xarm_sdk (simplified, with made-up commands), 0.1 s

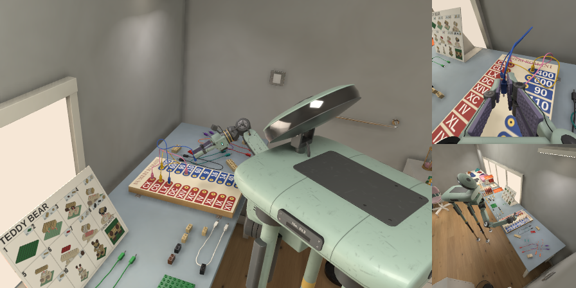R 795 -143 947, 31 81 -49, 89 -43 -15, 11. Base. Camera -331 707 1749, 67 -57 -47, -62 -79 7
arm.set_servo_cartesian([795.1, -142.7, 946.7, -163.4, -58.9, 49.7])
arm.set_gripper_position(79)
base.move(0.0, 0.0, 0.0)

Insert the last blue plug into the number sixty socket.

arm.set_servo_cartesian([807.3, -158.6, 916.7, -168.7, -67.1, 59.0])
arm.set_gripper_position(3)
base.move(-0.1, 0.0, 0.0)
